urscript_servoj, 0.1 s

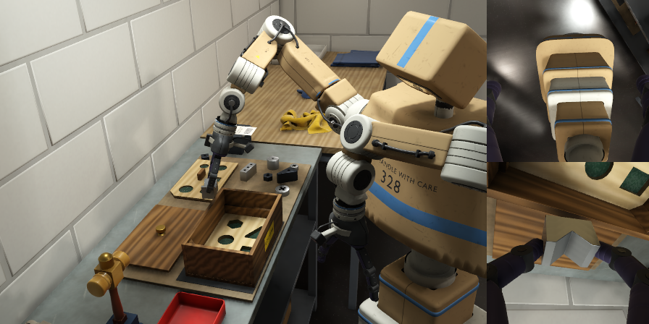R joints -10 130 18 122 -57 14 87, 391 -428 174, 35 -5 -94, 51 85 14, 43, tips 0 -29 145, 0 30 146. L joints 124 -3 -99 93 -78 30 -84, 345 35 147, 0 0 -100, 0 -100 0, 126, tips 0 75 146, 0 -74 147. Torso joints 409. Camera 925 590 815, -48 -75 -45, -83 56 -6
servoj([-0.1758, 2.2646, 0.3093, 2.1377, -0.9869, 0.2421, 1.5171]) # right
rq_move(169) # right
set_thumb([0.000, -0.029, 0.145]) # right
set_index([0.000, 0.030, 0.146]) # right
servoj([2.1581, -0.0472, -1.7254, 1.6183, -1.3614, 0.5249, -1.4625]) # left
rq_move(0) # left
set_thumb([0.000, 0.075, 0.146]) # left
set_index([0.000, -0.074, 0.147]) # left
set_torso([0.409])

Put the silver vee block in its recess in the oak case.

servoj([-0.3635, 2.4150, 0.5155, 2.0728, -0.9789, 0.2478, 1.7318]) # right
rq_move(198) # right
set_thumb([0.000, 0.006, 0.129]) # right
set_index([0.000, -0.020, 0.119]) # right
servoj([2.1606, -0.0478, -1.7238, 1.6164, -1.3626, 0.5279, -1.4630]) # left
set_torso([0.408])
